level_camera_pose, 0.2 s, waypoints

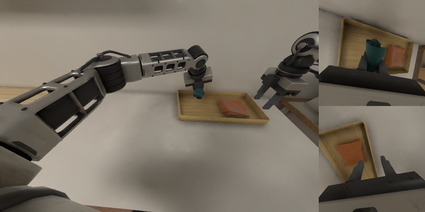R 423 288 328, 0 100 1, -7 1 -100, 50. L 199 312 456, 35 86 37, 94 -33 -13, 22. Base. Camera 450, 0 69 72, 100 0 0
R606572332500600501493501400050 L550578364535586537594467487022 B500500500

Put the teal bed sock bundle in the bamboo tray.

L551582364536586537593467486013
